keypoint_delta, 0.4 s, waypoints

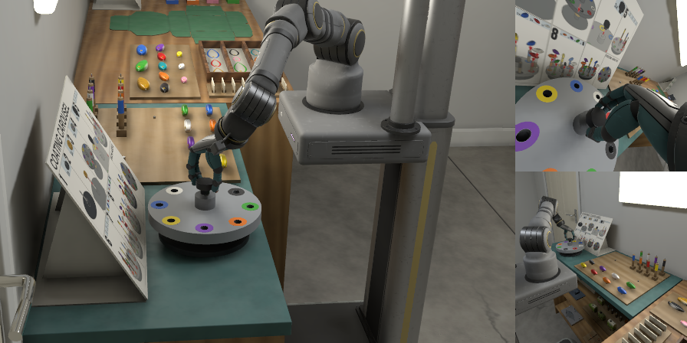R -71 671 1365, 0 100 0, -72 0 69, 34, tips 10 15 104, 19 62 106, 3 61 106. Base. Camera 785, 2 43 90, 100 -5 0

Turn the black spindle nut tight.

R501499501522501548476501450t502496500i499505499m500506500 B500500500
